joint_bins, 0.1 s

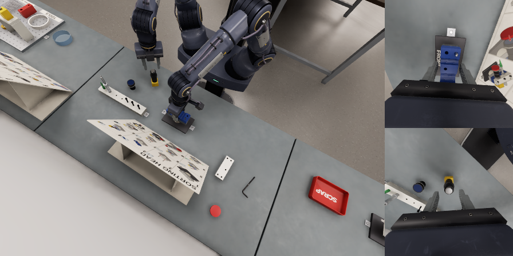R joints -26 14 -20 110 -18 60 -25, 397 -207 985, 1 0 -100, -66 75 0, 50. L joints -40 50 -25 80 1 60 111, 514 19 925, 0 0 -100, 100 -1 0, 54. Torso joints 493. Base. Camera 838 204 1648, -37 -13 -92, -50 86 9

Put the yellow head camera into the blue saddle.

129 129 128 129 128 126 129 116 127 127 128 127 128 130 128 125 128 128 128 128
